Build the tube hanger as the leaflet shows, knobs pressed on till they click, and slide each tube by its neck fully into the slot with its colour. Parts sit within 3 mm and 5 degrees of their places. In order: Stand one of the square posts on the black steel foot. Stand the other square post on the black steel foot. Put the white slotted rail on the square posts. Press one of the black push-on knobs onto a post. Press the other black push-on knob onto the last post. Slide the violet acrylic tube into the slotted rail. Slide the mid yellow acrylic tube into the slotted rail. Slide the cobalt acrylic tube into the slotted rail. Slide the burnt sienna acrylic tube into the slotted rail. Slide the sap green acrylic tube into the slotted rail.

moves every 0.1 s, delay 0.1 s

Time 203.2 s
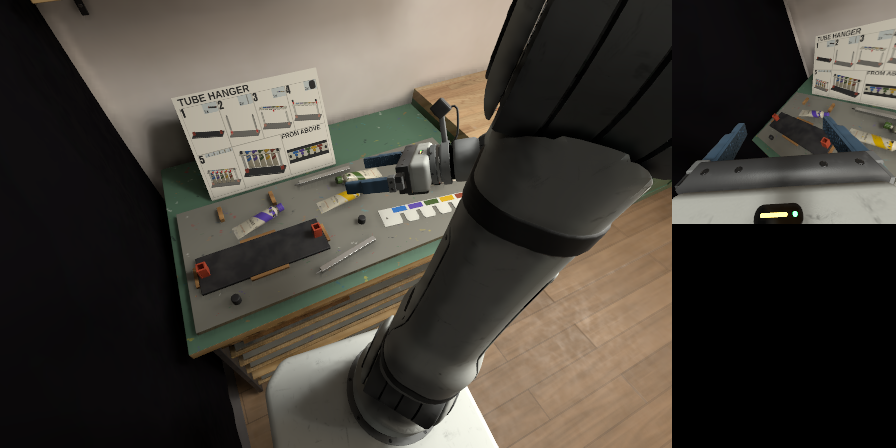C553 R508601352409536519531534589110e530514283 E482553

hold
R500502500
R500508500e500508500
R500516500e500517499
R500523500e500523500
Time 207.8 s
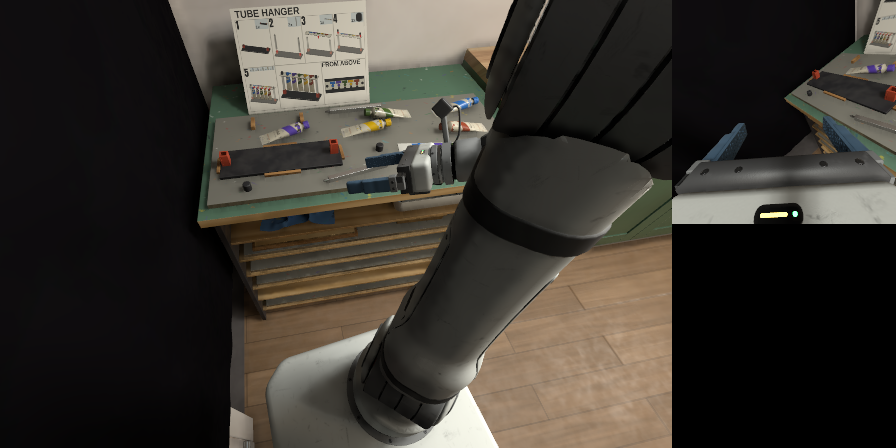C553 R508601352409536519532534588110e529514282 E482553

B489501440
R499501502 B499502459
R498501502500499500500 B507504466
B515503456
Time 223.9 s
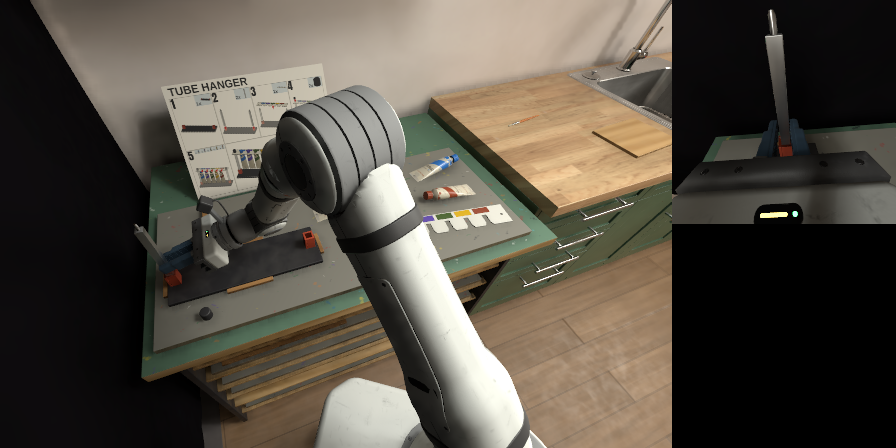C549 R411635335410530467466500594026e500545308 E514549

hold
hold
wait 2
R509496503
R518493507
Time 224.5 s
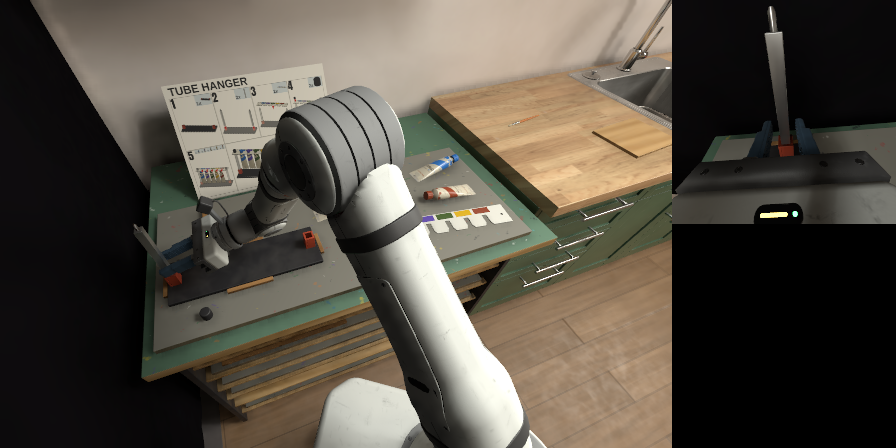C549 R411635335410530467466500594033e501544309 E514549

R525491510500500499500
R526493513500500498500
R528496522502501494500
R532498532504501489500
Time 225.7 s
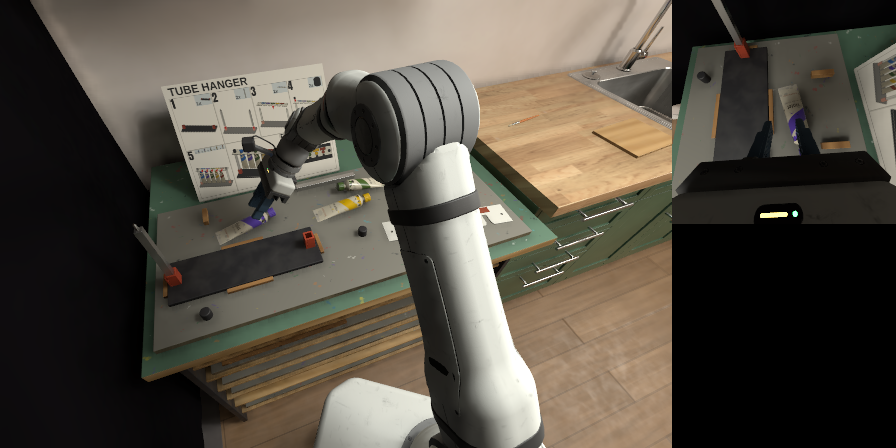C549 R455636379452586480464502593033e516543317 E514549

R549505553512500469500
R548505553512500470500
R546504551512501471500
R544504547511501472500
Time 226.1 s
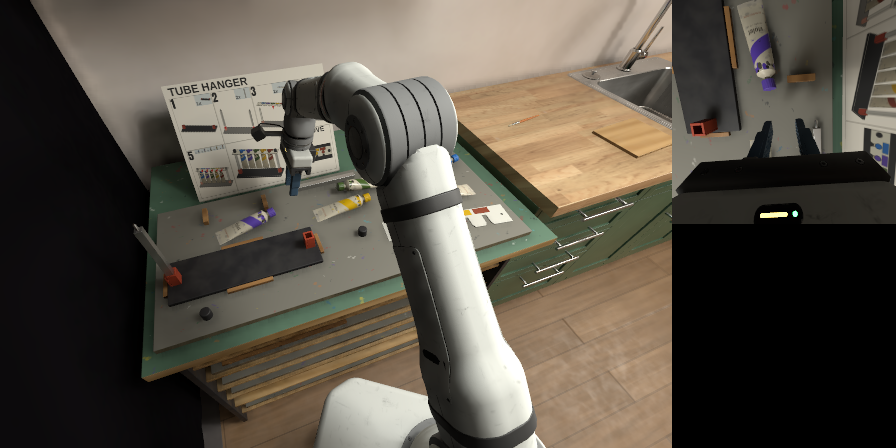C549 R475638401491599495465502594033e514551324 E514549

R537502539510501476500
R530502531508500481500
R521501522506500486500
R514500515504500490500
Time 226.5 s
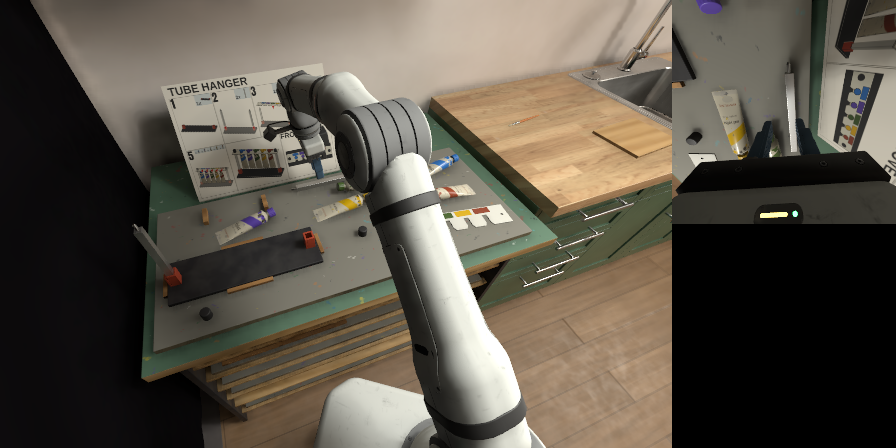C549 R489638416521597507466500594033e512558329 E514549

R506500507
R502500502501500498500
hold
hold
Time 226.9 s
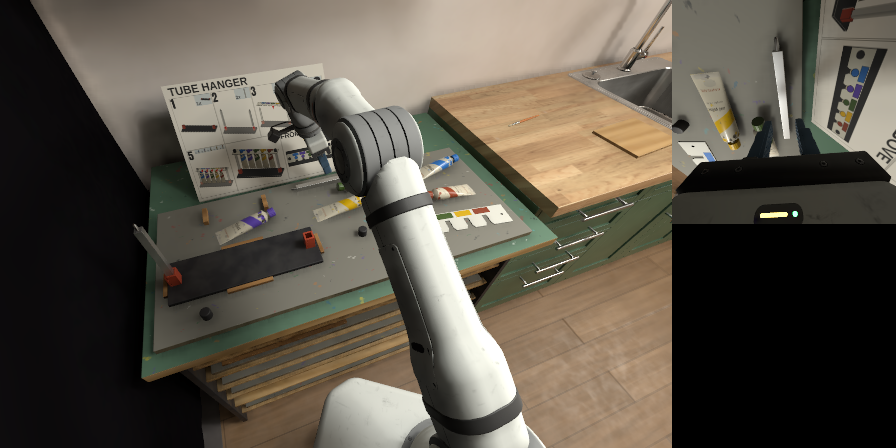C549 R492638419527596510466500594033e511560330 E514549

hold
R502509501
R505519502499500499500
R507526503
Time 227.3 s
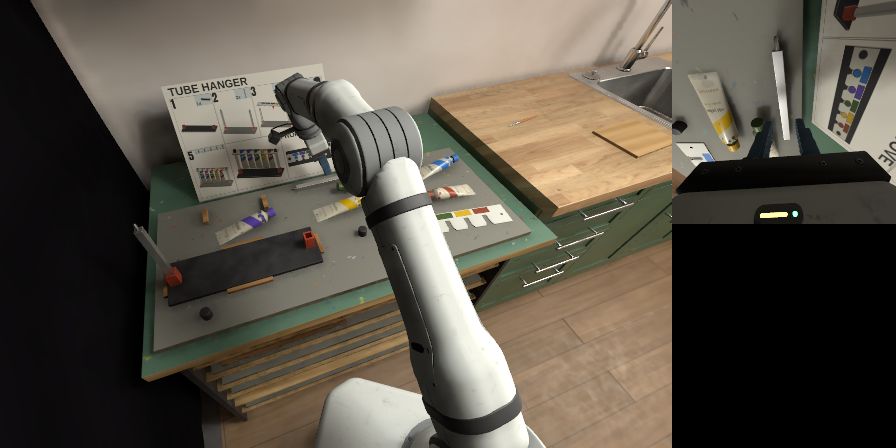C549 R493642419528596509466501594033e511561331 E514549

R507524503
R506520502
R505516501
R502510501
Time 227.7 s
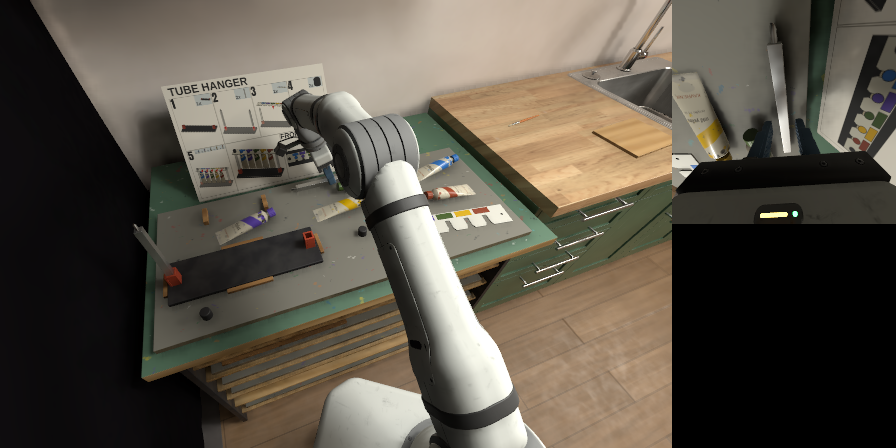C549 R495651420528595509466501594033e512565333 E514549

hold
R500500500
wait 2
R500499500500500500468
hold
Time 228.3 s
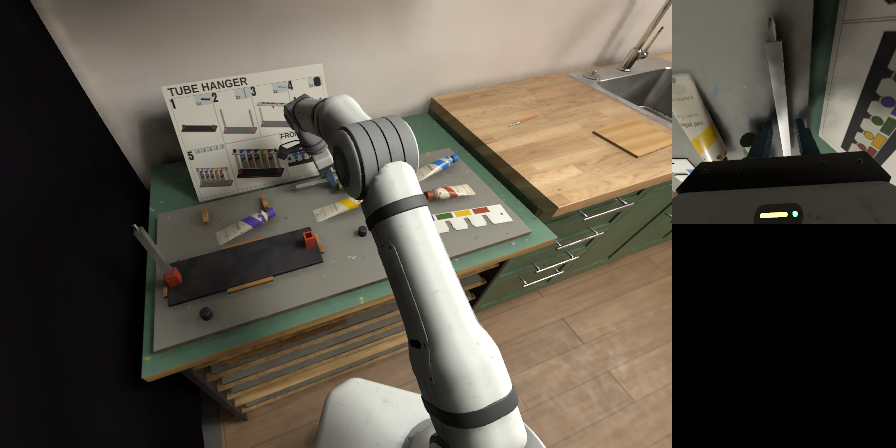C549 R495652420528595509466501594033e512565333 E514549

hold
hold
hold
hold
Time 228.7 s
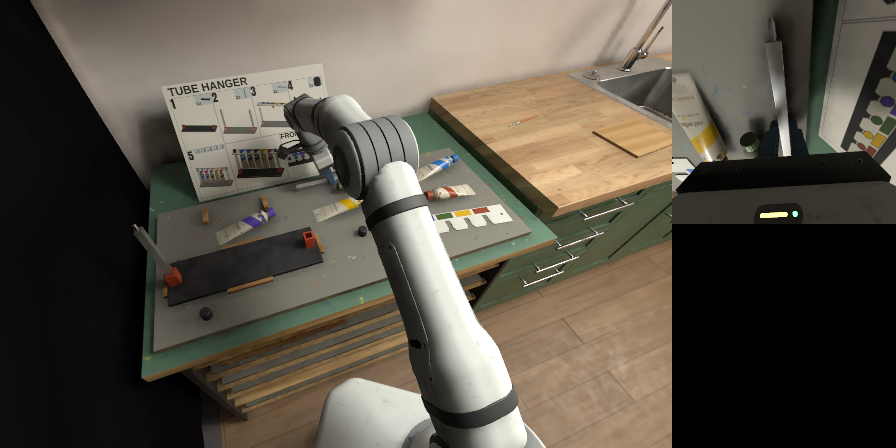C549 R495652420528595509466501594014e512565333 E514549

R500494500
R500484500
R499473498499499503500
R497465495498499507500
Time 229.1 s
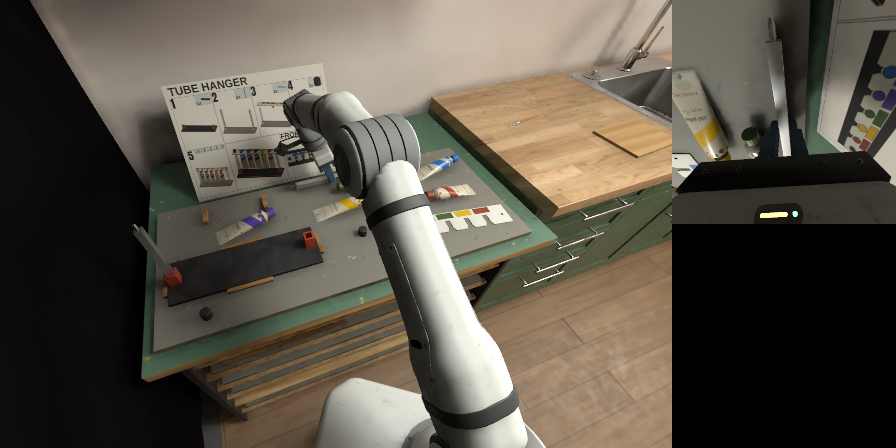C549 R495646420527596509466501594014e512563332 E514549

R494463488495499513500
R492464479492499520500
R490469470490499525500
R489474465488499528500
